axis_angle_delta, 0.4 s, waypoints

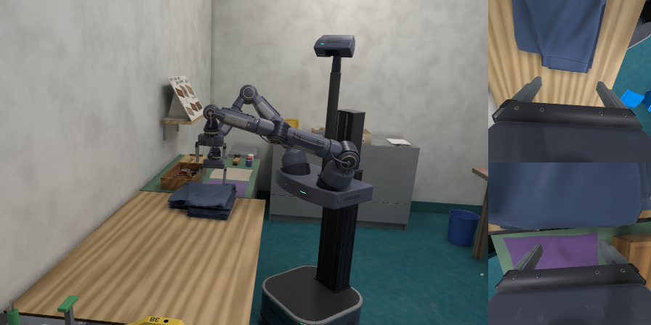R 453 -365 68, 12 16 -98, 79 -62 0, 110. L 599 -119 263, 0 0 -100, -79 62 0, 110. Base. Camera 1374 1363 716, -52 -81 -26, -84 53 4

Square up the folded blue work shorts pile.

right position: 0.8 1.1 -2.5; rotation: -0.48 -0.81 0.32 0.1
left position: 0.0 0.0 0.0
base: 0.0 0.0 0.0
